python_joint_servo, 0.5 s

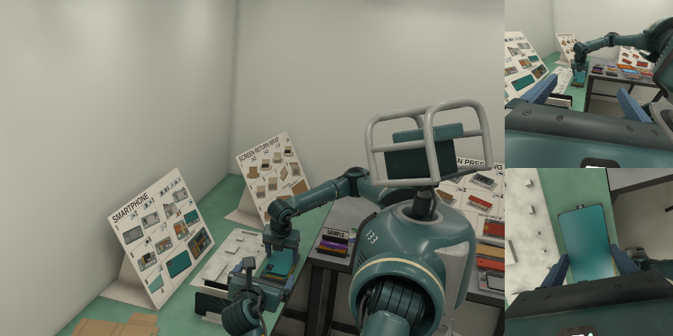R joints 75 59 -89 111 -113 98 143, 413 -328 44, -1 -34 -94, -100 0 1, 76. L joints 12 31 4 128 -69 76 -47, 346 109 255, 5 -99 -10, -99 -4 -10, 110. Torso joints 377. Base. Camera 67 1150 936, 28 -89 -36, -94 -32 6
right.servo_j([1.307, 1.024, -1.551, 1.943, -1.976, 1.714, 2.499])
right.gripper.move(0.076)
left.servo_j([0.201, 0.539, 0.062, 2.237, -1.210, 1.329, -0.821])
left.gripper.move(0.110)
torso.move(0.377)
base.move(0.000, 0.000, 0.000)

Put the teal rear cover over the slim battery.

right.servo_j([1.302, 1.023, -1.553, 1.942, -1.980, 1.709, 2.500])
right.gripper.move(0.091)
